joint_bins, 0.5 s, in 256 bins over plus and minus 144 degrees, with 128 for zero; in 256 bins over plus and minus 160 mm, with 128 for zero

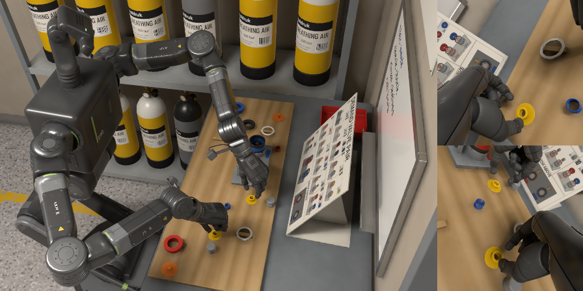R joints 75 59 -80 113 66 -53 22, 477 -192 880, 0 0 -100, 81 59 0, 6, tips 15 31 125, 15 62 126, 7 44 74, -10 40 66, -22 39 59. L joints 105 13 -120 83 77 -35 47, 565 -32 879, 0 1 -100, -81 59 1, 19, tips 15 -23 125, 15 -70 126, 6 -44 74, -10 -40 66, -21 -39 60. Torso joints 268. Base. Camera 735 -979 2049, -19 68 -70, 97 23 -5

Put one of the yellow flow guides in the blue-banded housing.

128 128 128 128 128 128 128 18 128 128 128 128 128 128 128 128 128 128 128 128 128 128 128 128 128 128 128 128 128 128 50 128 128 128 128 128 128 128 128 128 128 128 128 128 128 128 128 128 128 128
